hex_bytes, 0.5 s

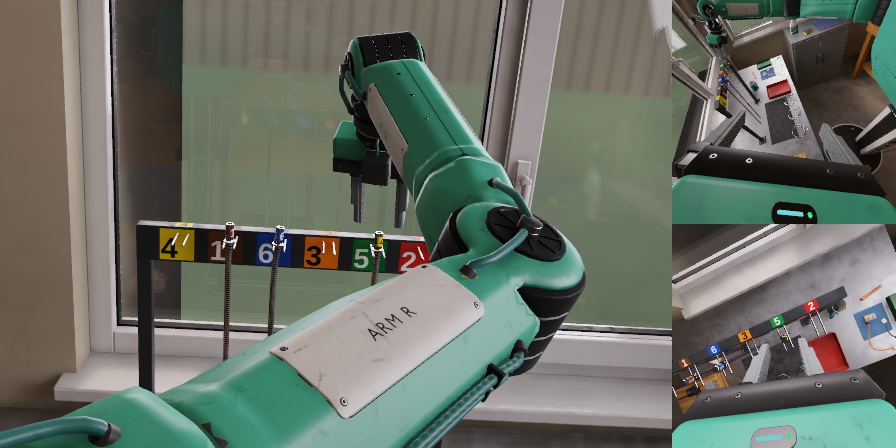R 76 281 904, 8 93 36, 98 0 -21, 42. L -514 131 644, 82 57 -4, -30 36 -88, 110. Camera 1656, 2 31 95, 100 -7 0

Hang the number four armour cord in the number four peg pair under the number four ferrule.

7F77F686B8008008009EF8008007FF800800800000
